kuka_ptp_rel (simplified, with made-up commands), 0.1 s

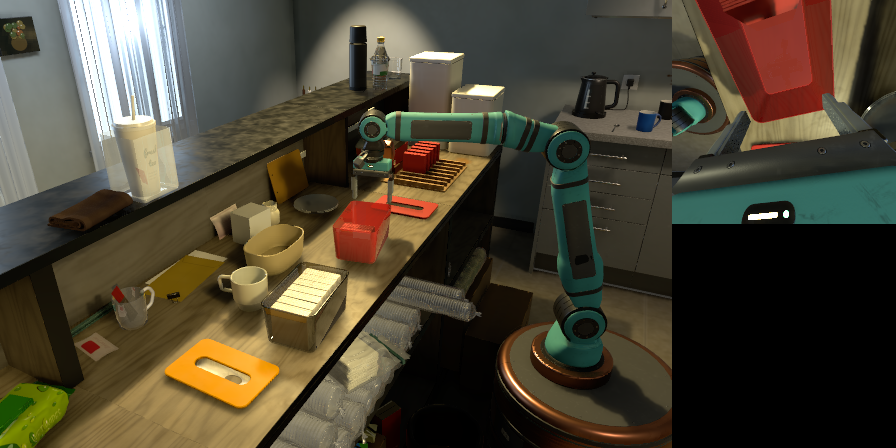R joints -20 9 81 0 90 102, 708 239 141, 0 1 -100, 99 14 0, 102. Base. Camera 91 1648 774, 42 -80 -43, -89 -46 -2

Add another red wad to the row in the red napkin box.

PTP_REL {A1 1.98, A2 -0.47, A3 0.60, A4 -0.27, A5 -0.46, A6 -1.79}
